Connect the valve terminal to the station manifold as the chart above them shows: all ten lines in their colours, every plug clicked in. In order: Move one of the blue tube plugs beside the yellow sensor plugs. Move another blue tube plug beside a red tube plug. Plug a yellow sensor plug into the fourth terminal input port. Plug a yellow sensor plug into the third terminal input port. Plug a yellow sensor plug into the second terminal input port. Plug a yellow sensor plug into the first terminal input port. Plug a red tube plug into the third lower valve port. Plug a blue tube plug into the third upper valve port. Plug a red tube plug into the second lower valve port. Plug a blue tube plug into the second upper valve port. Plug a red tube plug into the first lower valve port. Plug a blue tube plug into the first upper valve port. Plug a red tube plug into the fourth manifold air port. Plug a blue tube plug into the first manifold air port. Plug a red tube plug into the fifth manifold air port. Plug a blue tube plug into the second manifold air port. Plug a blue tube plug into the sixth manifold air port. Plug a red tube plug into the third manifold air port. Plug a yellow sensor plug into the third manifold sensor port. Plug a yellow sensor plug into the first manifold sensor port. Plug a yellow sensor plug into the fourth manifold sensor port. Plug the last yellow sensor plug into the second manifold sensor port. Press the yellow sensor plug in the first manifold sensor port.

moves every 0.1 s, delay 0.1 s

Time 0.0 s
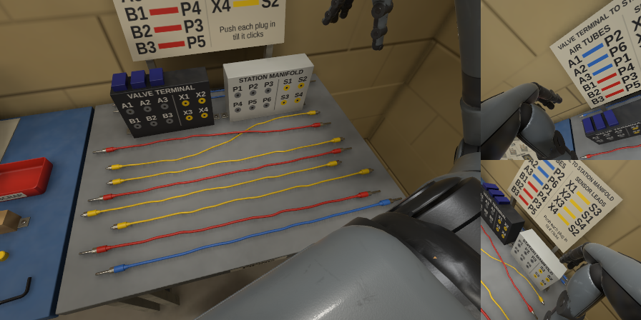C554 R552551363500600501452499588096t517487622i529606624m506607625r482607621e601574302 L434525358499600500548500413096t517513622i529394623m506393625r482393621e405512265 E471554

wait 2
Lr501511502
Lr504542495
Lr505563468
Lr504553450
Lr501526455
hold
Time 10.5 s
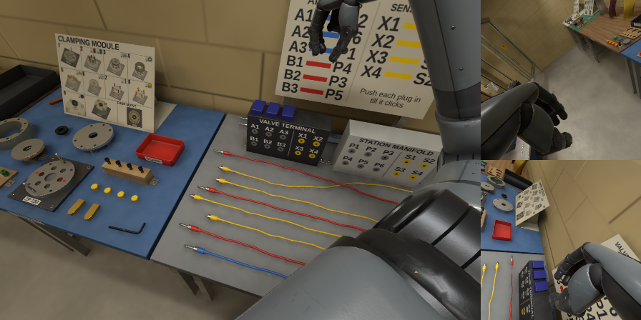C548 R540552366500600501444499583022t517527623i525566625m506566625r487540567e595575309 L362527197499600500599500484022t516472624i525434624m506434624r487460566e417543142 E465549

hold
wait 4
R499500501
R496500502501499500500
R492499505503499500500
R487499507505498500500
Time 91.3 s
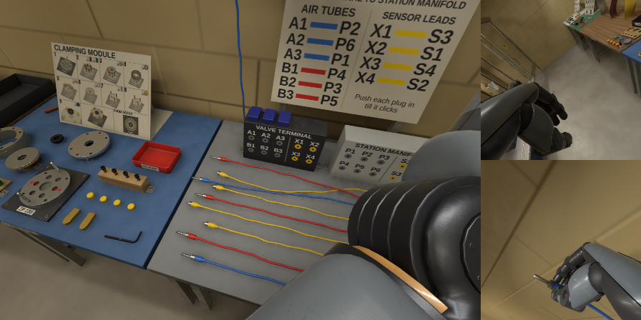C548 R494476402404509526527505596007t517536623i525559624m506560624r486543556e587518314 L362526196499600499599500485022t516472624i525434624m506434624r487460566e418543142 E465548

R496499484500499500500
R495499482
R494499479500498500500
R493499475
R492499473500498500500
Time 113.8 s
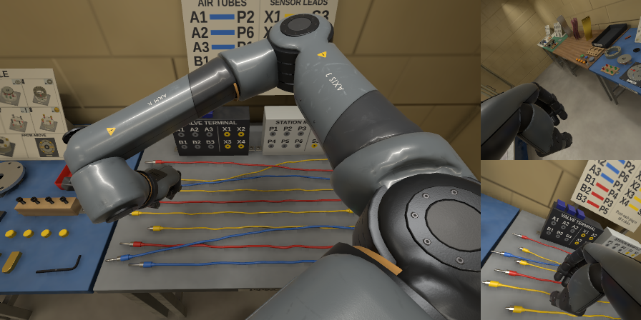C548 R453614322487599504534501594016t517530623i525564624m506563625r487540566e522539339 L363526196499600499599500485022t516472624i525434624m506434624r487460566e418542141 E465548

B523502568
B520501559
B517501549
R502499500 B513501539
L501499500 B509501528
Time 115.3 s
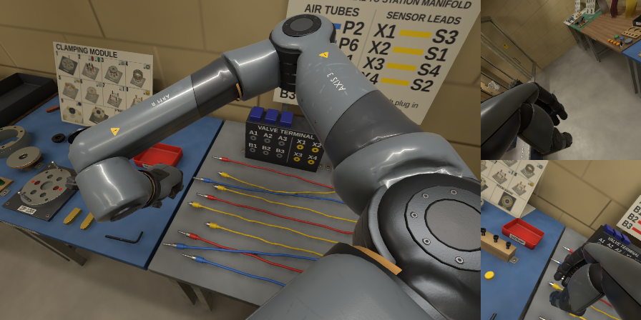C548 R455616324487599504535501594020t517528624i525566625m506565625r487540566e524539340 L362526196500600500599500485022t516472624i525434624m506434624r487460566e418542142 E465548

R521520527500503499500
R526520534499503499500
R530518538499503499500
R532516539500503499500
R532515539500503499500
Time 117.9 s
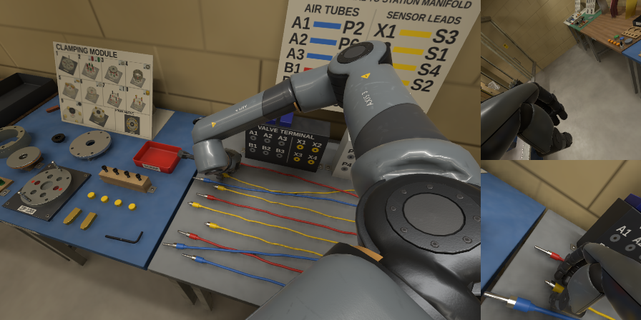C548 R486649367492600504546500589021t517528623i525566624m506565624r487540566e550549341 L362526196499600500599501485022t516472624i525434624m506434624r487460566e418542142 E465548

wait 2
Rt500502500i500498500m500499501
R500505499t500504500i500496500m500497501
hold
R499505498t500504500i500496500m500496501
Rt500504500i500495500
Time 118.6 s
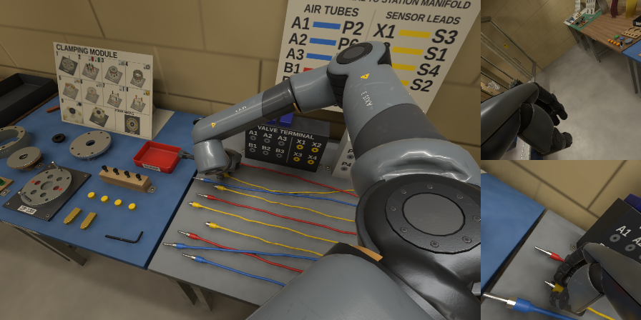C548 R486649368492600504546500589016t517531623i525562624m506564624r487540566e550549341 L362526196499600500599501485022t516472624i525434624m506434624r487460566e418542142 E465548

Rm500496500
Rt500504500i500495500m500496500
Rt500499500i500500499m500496501
Rt500505499i500496499m500499500
Rt502517494i499491497m500494497r500501498
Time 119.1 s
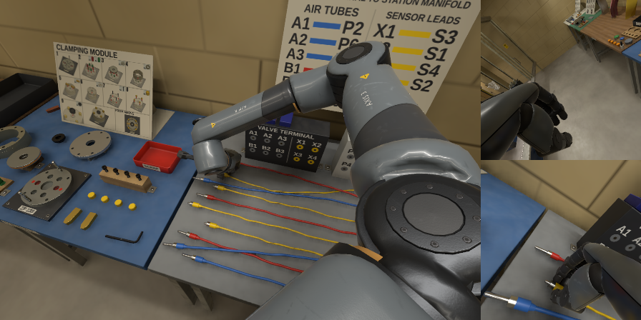C548 R486649368492600504546500589011t517532624i525559625m506560624r487540566e550549341 L362526196499600500599501485022t516472624i525434624m506434624r487460566e418542142 E465548

Rt503529488i499486495m500489495r500500497
Rt504531486i499484493m500487494
Rr500500497
Ri499484493r500500497
R500501499
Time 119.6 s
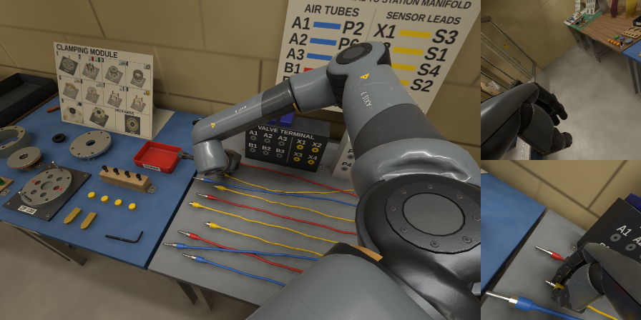C548 R486649367492600504546500589007t516535623i524558624m506559623r487540562e550549341 L362526196499600500599501485022t516472624i525434624m506434624r487460566e418542142 E465548

R500496500r500500497
R500489501
R500483501
R501484499r500501498
R501488499
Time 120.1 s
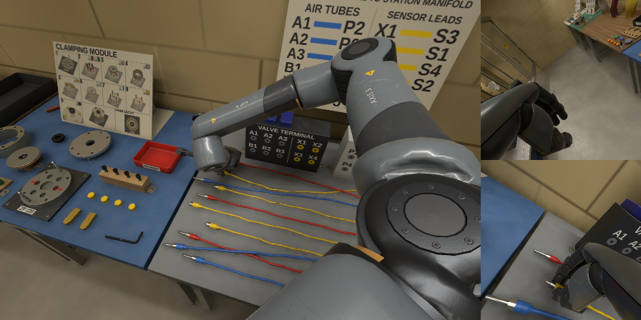C548 R486644367492600503546501589007t516535623i524558624m506560624r487540559e552546340 L362526196499600499599500485022t516472624i525434624m506434624r487460566e418542142 E465548

hold
R500498501r500501499
hold
R500500500
hold
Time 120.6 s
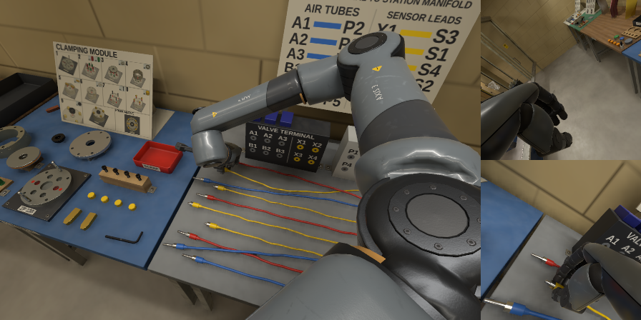C548 R486642367492600503546501589007t516535623i524558624m506560624r487542557e553545340 L362526196499600500599500485022t516472624i525434624m506434624r487460566e418542142 E465548

hold
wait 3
R502497495500502500500
R503494488499506500500
R505488481499510501500
R509484475499514502500t506528487m500486493r500501499
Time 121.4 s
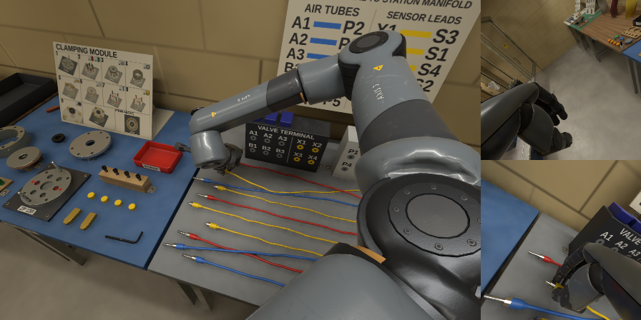C548 R487640364492600503551501586007t516535623i524558624m506560624r487542557e553545340 L362526196499600499599500485022t516472624i525434624m506434624r487460566e418542142 E465548

R514481471498517502500
R519480470498518502500e511489496
R523480471498519502500
R526482473498519501500
R528484475498518501500
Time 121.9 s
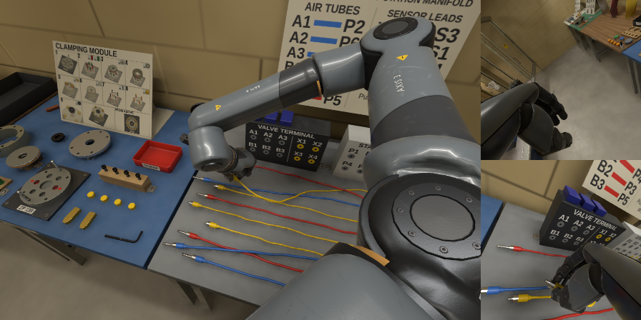C548 R498628347489599504578506563006t517535623i525558624m506559624r486543556e561539337 L362525196499600500599500485022t516472624i525434624m506434624r487460566e418542142 E465548

R531486477499518502500
R534489479499519502500
R537492481498519502500
R539495485498519501500
R540498489498519501500
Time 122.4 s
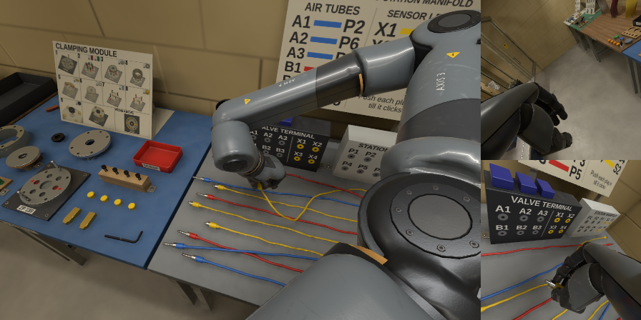C548 R516622336487599506594510533006t517535623i525558624m506559624r486543556e576535329 L362525196500600500599500485022t516472624i525434624m506434624r487460566e418542142 E465548

R540503494498518502500
R540508499498518502500
R540512504498518501500
R538515509499518501500
R534518513499519502500
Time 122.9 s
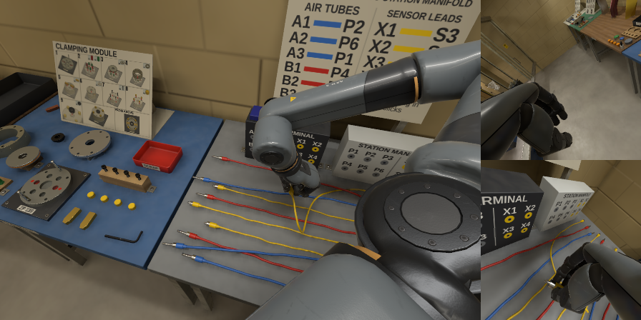C548 R537627337486599508599514499006t517535623i525558624m506559623r486543556e590531317 L362525196499600500599500485022t516472624i525434624m506434624r487460566e418542142 E465548

R531521516499518502500
R527522519499517502500
R522521519499516502500
R516516515499512501500
R510510510500507500500
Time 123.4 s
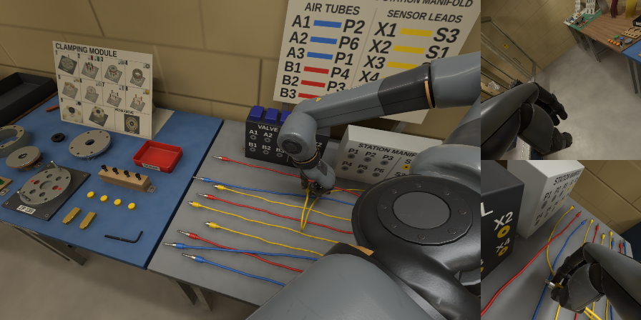C548 R550638345486598510594517469006t518535623i525558624m506559623r486543556e592533315 L362525196499600500599500485022t516472624i525434624m506434624r487460566e418542142 E465548

R505505505500504500500
hold
Rt503528487i499483493m500488494
hold
hold
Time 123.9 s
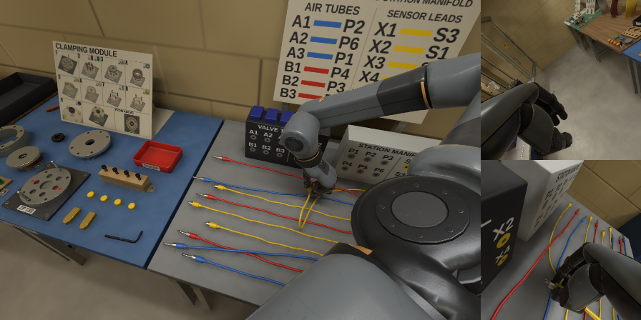C548 R551639347486598510592517466006t517535623i525558624m506559623r486543556e591533316 L362525196499600500599500485022t516472624i525434624m506434624r487460566e418542142 E465548

hold
R499499500
hold
hold
hold
R501500504501499500500
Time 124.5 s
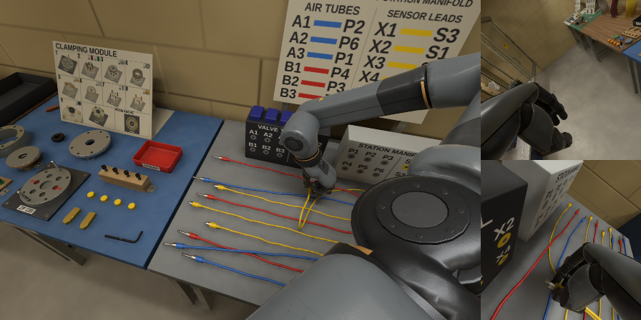C548 R551639347486598510592517466006t517535623i525558624m506559623r486543556e591533316 L362525196499600500599500485022t516472624i525434624m506434624r487460566e418542142 E465548

R502499509e497498503
R503499516501499500500
R504498522502499500500
R505498525502499499500
R505497526502499499500
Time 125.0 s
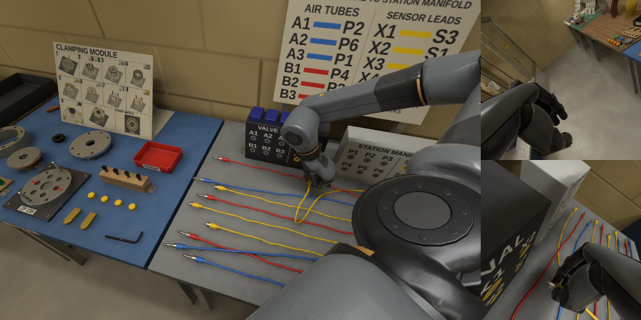C548 R553639356486598513593517468006t517535623i525558624m506559623r486543556e590534318 L362526196499600500599500485022t516472624i525434624m506434624r487460566e418542142 E465548

R504498523
R504499519502500500500
R504499513
R503499508
R501500505
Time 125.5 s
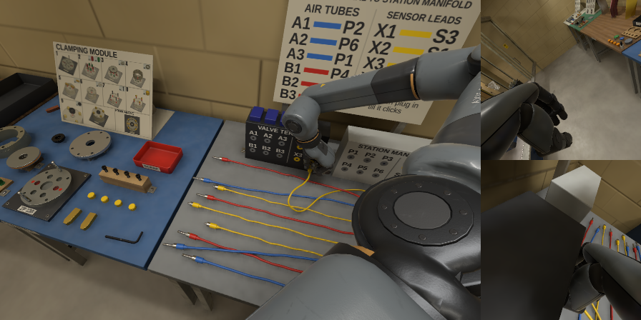C548 R555638365487598515593518469006t517535623i525558624m506559623r486543556e588535319 L362526196499600500599500485022t516472624i525434624m506434624r487460566e418542142 E465548

R500500503
hold
R500500502
hold
hold
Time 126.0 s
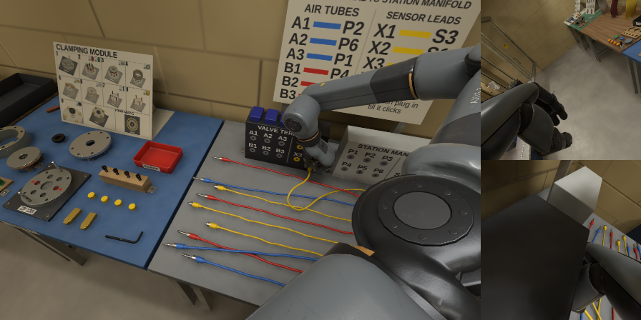C548 R555638366487598515593517469006t517535623i525558624m506559623r486543556e588535320 L362526196499600500599500485022t516472624i525434624m506434624r487460566e418542142 E465548

hold
R501500504t502515495i499491497m500493497
R502500506t499500500i500499500m500499500
Rt500499500i500501500m500501500
R501500503501499499500t501499500i500502500m500502500
R499503497505500499500t502499500i500502500m500503500
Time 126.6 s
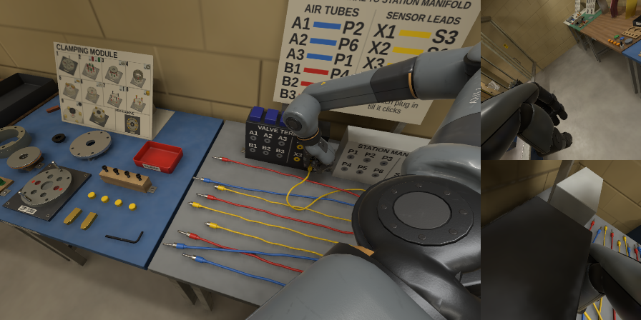C548 R555638367487598515593517469010t515533623i525559625m506560624r486543556e588535320 L362526196499600500599500485022t516472624i525434624m506434624r487460566e418542142 E465548

R497506491509501499500t501498500i500503500m500503500
R498505491507501499500t500497500i500504500
Rt500497499i500503500
Rt500498499
R500500500t500500499
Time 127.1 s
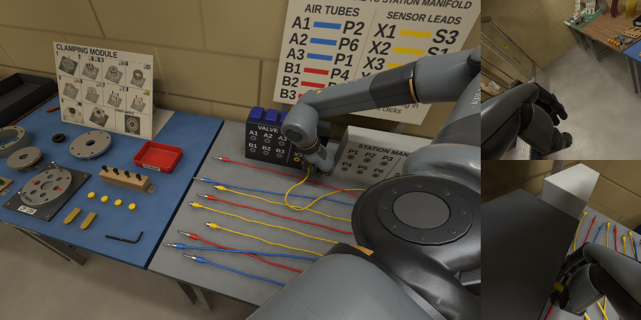C548 R555640365488596524593519470017t517530623i525564625m506563624r486543556e589535319 L362526196499600500599500485022t516472624i525434624m506434624r487460566e418542142 E465548

Rt500501500
hold
hold
R501500500
R501500500
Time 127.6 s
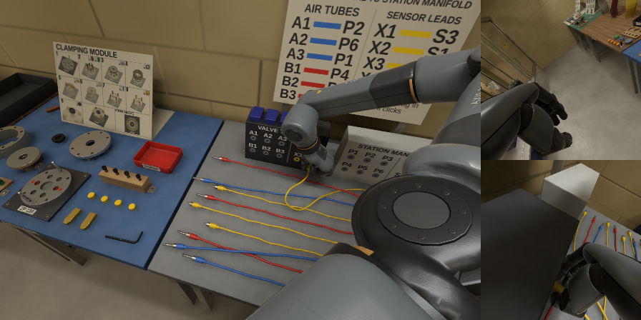C548 R554640365488596524593519470017t517529623i525564625m506563624r486543556e589535319 L362526196499600500599500485022t516472624i525434624m506434624r487460566e418542142 E465548

R501500500500500499500
hold
hold
Rt500498501i500496500m500499501r500497511
Ri499494500m500497501
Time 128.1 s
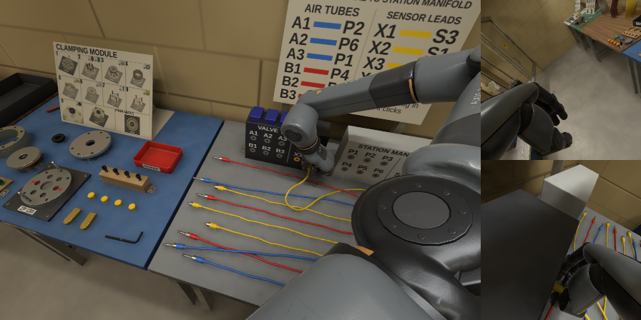C548 R555640365489597524594518470018t517529623i525564625m506563624r486543556e589535319 L362526196499600500599500485022t516472624i525434624m506434624r487460566e418542142 E465548

Rm500496501
Rt500499500i499494500m500495500
Ri499494500m500494500
Ri499494500m500494500
Ri500498499m500495500
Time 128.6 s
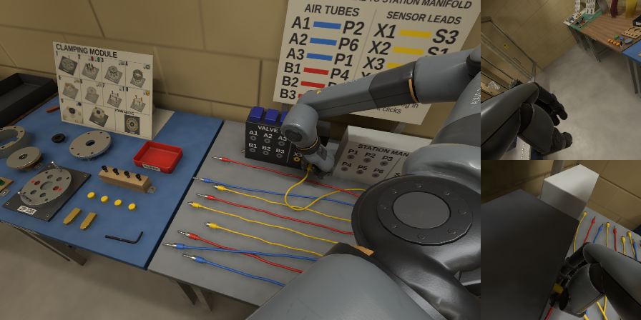C548 R555640365489597524594518470013t517527624i524556626m506557625r487540567e589535319 L362526196499600500599500485022t516472624i525434624m506434624r487460566e418542142 E465548

Rt501505499i500495498m500499499
Rt501514497i499492497m500496497r500500498
Rt502521494i499488495m500493495r500500497
Rt502522493i499486495m500492496
Rt502521493i499484494m500492496r500500497
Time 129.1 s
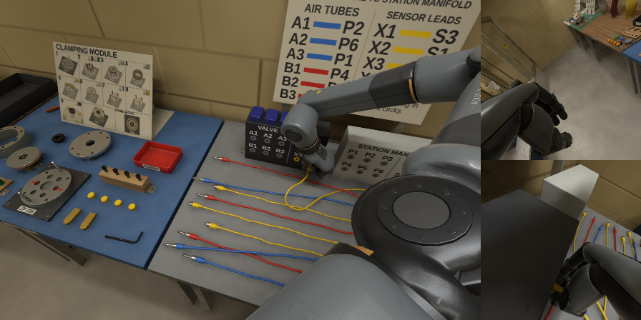C548 R555640365489597524594518470007t517530623i524555625m506552623r487540565e589535319 L362526196499600500599500485022t516472624i525434624m506434624r487460566e418542142 E465548

Rt503521493i499485495r500500497
Rt503522493i499485494r500500497
R500500500499500501500i499484494m500492496r500500497
R499499501495502502500
R499498503491503502500t503523492m500491496r500500497
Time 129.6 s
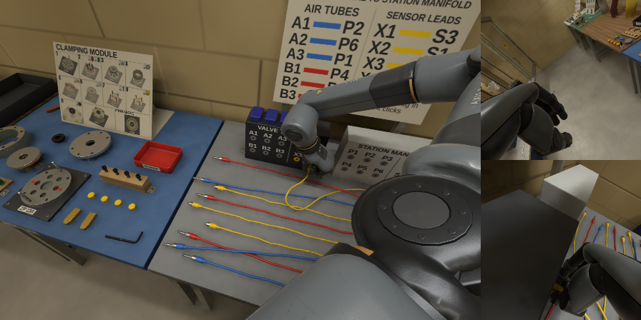C548 R555640365488597522593518469006t516530623i524555626m506552623r487540560e589535319 L362526196499600500599500485022t516472624i525434624m506434624r487460566e418542142 E465548

R500499505493502502500
R500499506
R501500508i499483494r500501499
R501500510
R500500511
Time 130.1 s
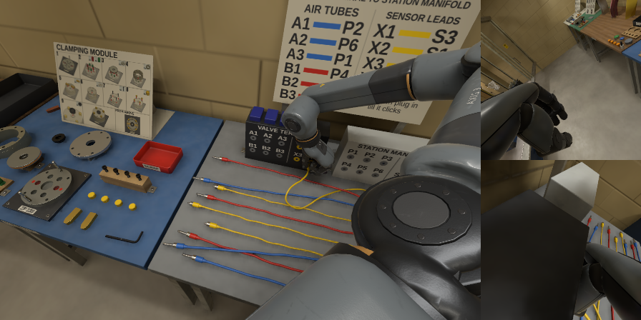C548 R555639366487598514592517465006t516530623i524555626m506552624r487541558e588536321 L362526196499600500599500485022t516472624i525434624m506434624r487460566e418542143 E465548

R499499512t504524492m500489495r500501499
R500501512
R500502512
R501502511
R502501509
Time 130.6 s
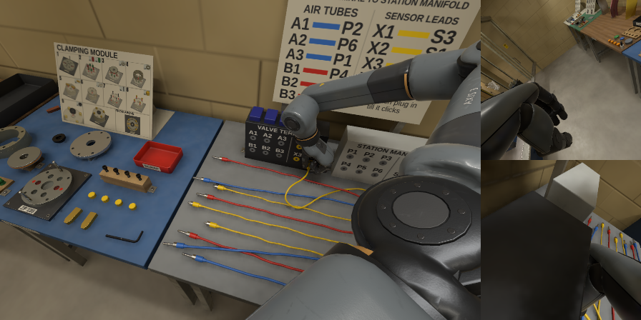C548 R555639367487598514592517464006t515531623i524555626m506552625r487542557e587536322 L362526196499600500599501485022t516472624i525434624m506434624r487460566e418542143 E465548

R501499508
hold
R498499506
R498500503
R498500500
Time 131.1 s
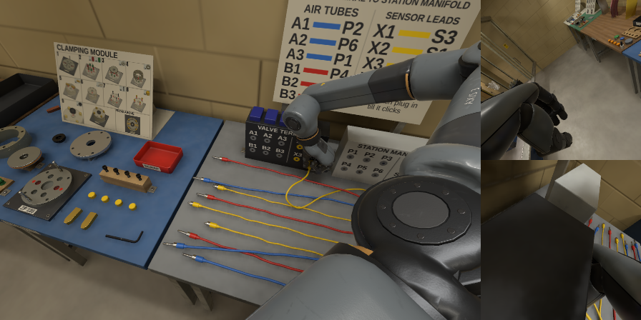C548 R555639367487598514592517465006t515531623i524555626m506553625r487542557e587536321 L362526196499600500599501485022t516472624i525434624m506434624r487460566e418542142 E465548

R498500498
hold
hold
hold
R498500499
hold
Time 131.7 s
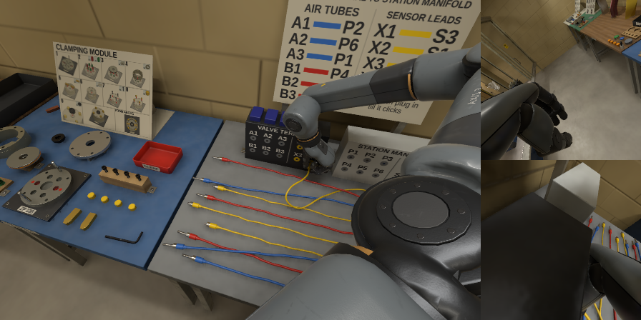C548 R555639366487598515592518465006t516531623i524555626m506552625r487542557e588536320 L362526196499600499599501485022t516472624i525434624m506434624r487460566e418542142 E465548

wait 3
Rt503524492i499483493r500501500
Rt502518495i499489496m500495496r500500502
Rt501506499i500503500m500506499r500499505
Rt501498500i501509499m500514500r500500507
Rt501496500i501509498m500513500r500500507
Rt501495500i501510497r500499505
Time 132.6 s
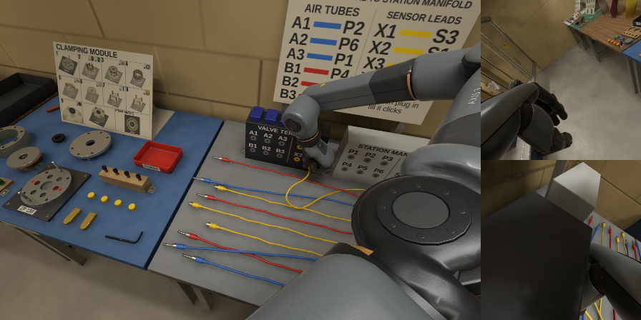C548 R555639366487598515592518465016t517530623i525561625m506563624r487542563e588536320 L362526196499600499599500485022t516472624i525434624m506434624r487460566e418542142 E465548

Ri501506499m500503500r500499503
R501500500t500499500i500502500r500499502
L500500501
R500498498
R500495496
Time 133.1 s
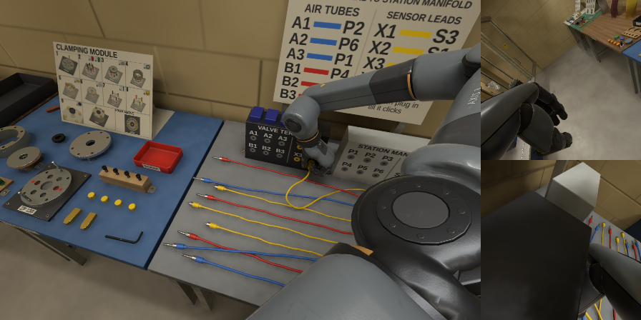C548 R555639365487598515592518465023t517527623i525566624m506567625r487540567e588535320 L362526196499600500599500485022t516472624i525434624m506434624r487460566e418542142 E465548

R499489493500499500500
R497485489500497500500
R492484485500493499500 L500500499
R487486483500489498500
R481489483501485498500
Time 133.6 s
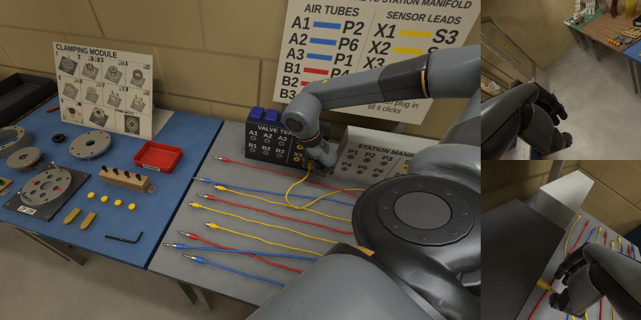C548 R552632359487598514595517475023t517527623i525566624m506567625r487540567e591532316 L362526196499600499599501485022t516472624i525434624m506434624r487460566e418542142 E465548

R477492485501483498500
R474495488500482498500
R472497491500481498500
R471498493501481498500
R470498494501482498500
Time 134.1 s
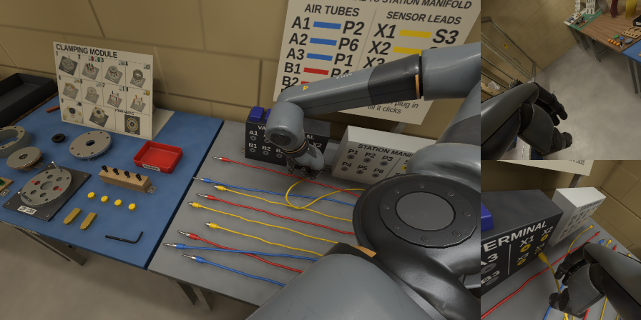C548 R538629353486598511599513508023t517527623i525566624m506567625r487540567e588533319 L362526196499600499599500485022t516472624i525434624m506434624r487460566e418542142 E465548

R469499494501482498500e485502515
R470500495501482498500
R470500497501482498500
R470501496500481498500
R469502497501481498500
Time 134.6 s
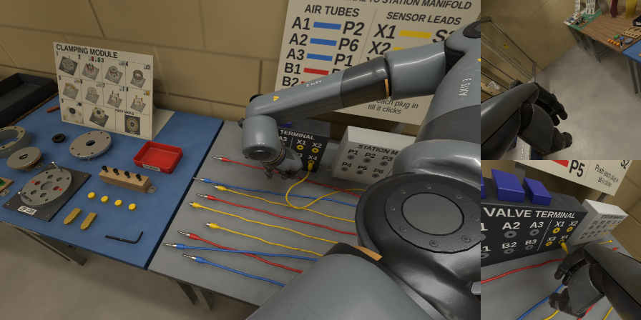C548 R522629350486599508590509542023t517527623i525566624m506567625r487540567e580535327 L362526196499600500599501485022t516472624i525434624m506434624r487460566e418542142 E465548

R469502498501482498500
R470502498501482498500
R470503498501482498500
R470504498501481499500
R470505499501481499500
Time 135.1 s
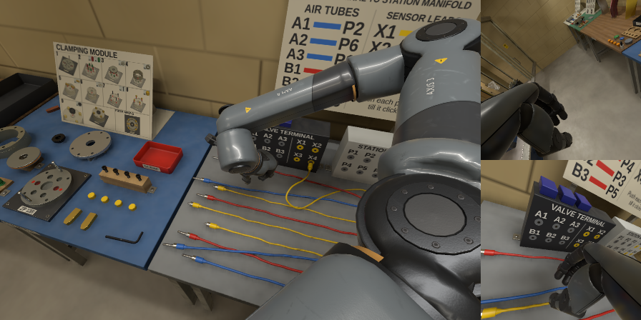C548 R505631349488599505571506570023t517527623i525566624m506567625r487540567e570539333 L362526196499600500599500485022t516472624i525434624m506434624r487460566e418542142 E465548

R471506499501482498500e477502510
R471507499501482498500e478503509
R471509500501481498500
R472511500501481498500
R476513500501483499500
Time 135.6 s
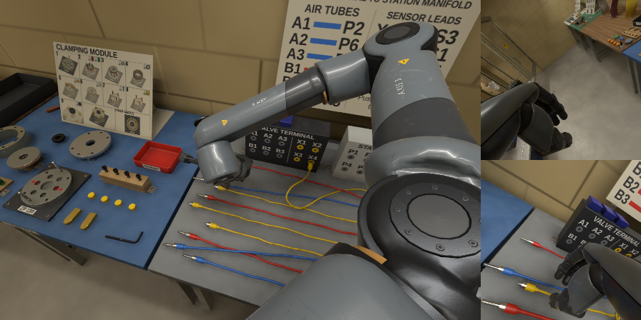C548 R490635349491600502543502590023t517527623i525566624m506567625r487540567e559542338 L362526196499600500599500485022t516472624i525434624m506434624r487460566e418542142 E465548

R481515500501484499500
R487514500501488499500
R493510500501492499500
R497505499500496500500
hold
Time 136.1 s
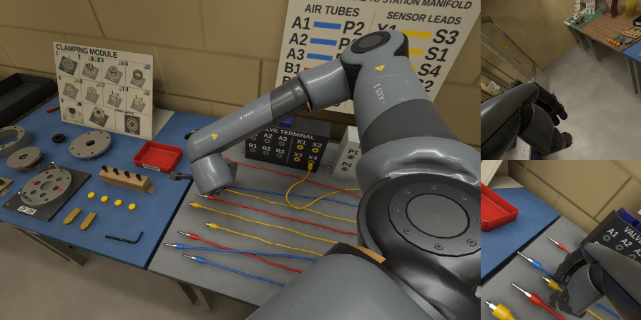C548 R484641349492600502524500597023t517527623i525566624m506567625r487540567e554545340 L362526196499600499599500485022t516472624i525434624m506434624r487460566e418542142 E465548

hold
hold
R501501502500501500500t500501500i500499500m500499500
R501502504t500506499i500498500m500497499r500500499
R501504505500502500500t500502500i500499500m500498500r500500499
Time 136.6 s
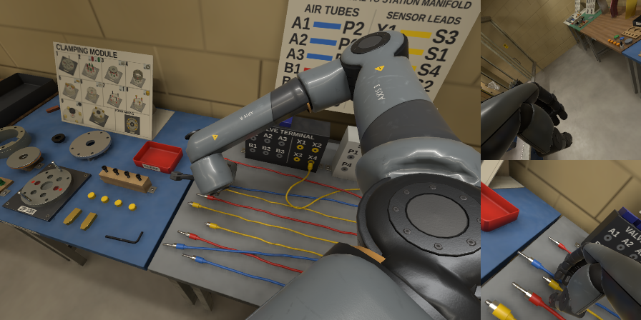C548 R484642349492600502525501597020t517528623i525566624m506566624r487540567e554545340 L362526196499600500599500485022t516472624i525434624m506434624r487460566e418542142 E465548

R501505507500504500500t500503500
R501506508500504500500t501509498i500495499m500495499r500500498
R501506508500504500500t500499500i500501500m500499500r500500501
R501507506500503500500t500507498i500496499m500496498r500500499
R501507504500502500500t499496502i500501501m500501501r500500501
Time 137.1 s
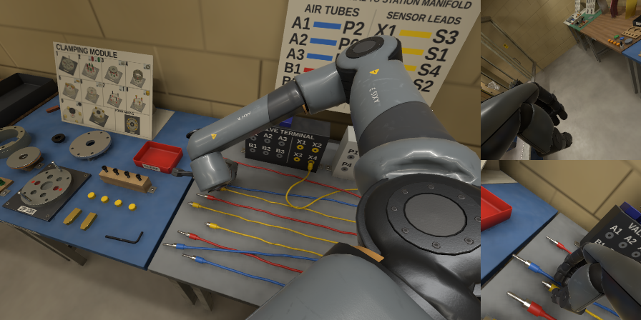C548 R484645353492600502531501595013t517533622i525564624m506562624r487540566e553547340 L362526196499600500599500485022t516472624i525434624m506434624r487460566e418542142 E465548

R501508501t500502500i500499500m500499500
R500509500t501507498i500496499m500496499r500500498
R500508500t500497500i500500501m500501500r500500501
R500505500i500501501
R500505499500500500500t499493502m500504502
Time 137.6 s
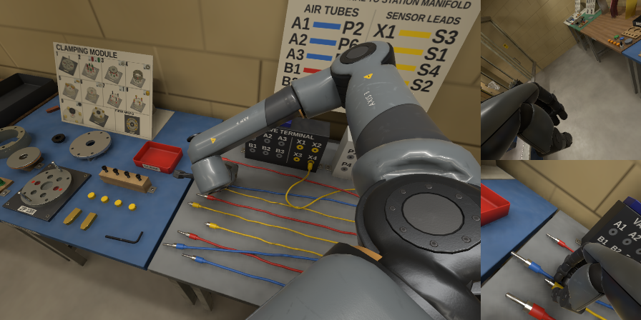C548 R484648354492600503532500595011t517533623i525561624m506561623r487540566e551549341 L362526196499600500599501485022t516472624i525434624m506434624r487460566e418542142 E465548

Ri500503501
Rt500499501m500503502
Rt500501500i500503501m500503501
Rt500499500i501506501m500506501
Rt500493500i501512501m500513501
R500506501t500490500i502518501m500518501
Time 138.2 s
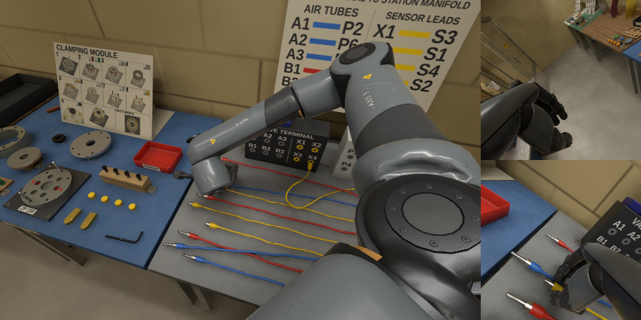C548 R484648354492600503532499595016t516529624i525562624m506563624r487540567e551549341 L362526196499600500599501485022t516472624i525434624m506434624r487460566e418542142 E465548

Ri502519500m500518500
Ri502518500m500516500
Ri501515500
R502505503m500507501
R503505503m500504502
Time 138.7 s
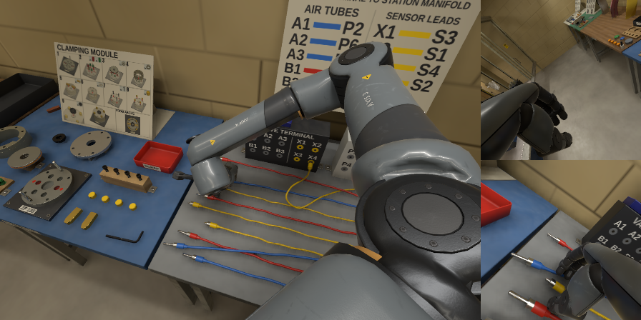C548 R484648354492600503532500595041t516520624i526577623m506580623r487540567e551549341 L362526196499600500599500485022t516472624i525434624m506434624r487460566e418542142 E465548

Ri501507502m500502502
R503505503i500505502m500501502
R503506504i500504502m500500502
Ri500504501m500499501
R503505503i500504501m500498501
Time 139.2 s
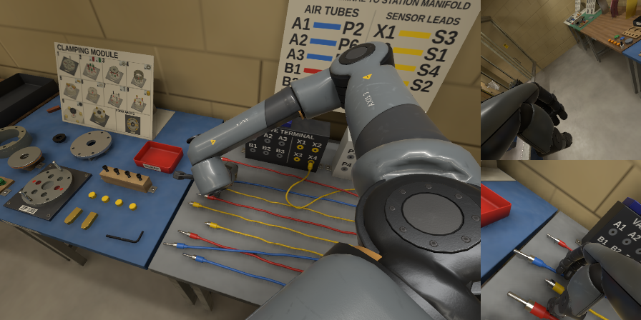C548 R484648355492600504532499595041t516520624i526577625m506578625r487540567e551549341 L362526196499600500599500485022t516472624i525434624m506434624r487460566e418542143 E465548

R502499503i500504501
R502492502m500498501
R501492501i500502500m500498500 L501499502
Ri500496499m500497499 L501499499
Ri500494499
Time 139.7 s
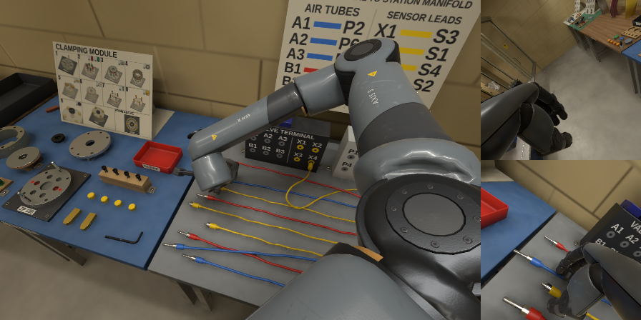C548 R484646354492600503532500595041t516520624i527580626m506576626r487540567e553547340 L362526196499600499599500485022t516472624i525434624m506434624r487460566e418542141 E465548

hold
hold
R500500501
R500500501
R499500501
